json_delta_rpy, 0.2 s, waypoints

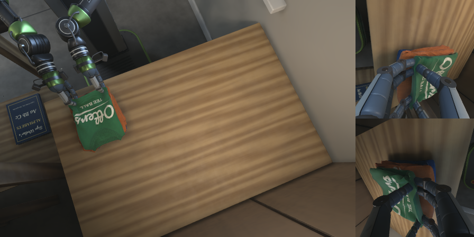R 419 -173 95, 50 2 -87, -87 8 -49, 0, tips 0 -11 144, 12 6 146, -12 7 147. L 417 -54 96, 50 -3 -87, 87 0 50, 1, tips 0 11 145, 12 -7 146, -12 -7 146. Base. Camera 824 96 973, -18 8 -98, 44 90 0

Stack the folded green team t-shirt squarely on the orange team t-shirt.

{"right": {"position": {"x": -1.8, "y": -0.4, "z": -0.8}, "thumb": {"thumb_x": 0.0, "thumb_y": 21.3, "thumb_z": -11.2}, "index": {"index_x": 0.0, "index_y": -17.4, "index_z": -8.8}, "middle": {"middle_x": 0.0, "middle_y": -17.9, "middle_z": -9.0}}, "left": {"position": {"x": -0.9, "y": 0.4, "z": -0.6}, "grip": 0.00, "thumb": {"thumb_x": 0.0, "thumb_y": -21.8, "thumb_z": -11.5}, "index": {"index_x": 0.0, "index_y": 17.4, "index_z": -8.3}, "middle": {"middle_x": 0.0, "middle_y": 16.8, "middle_z": -8.6}}}
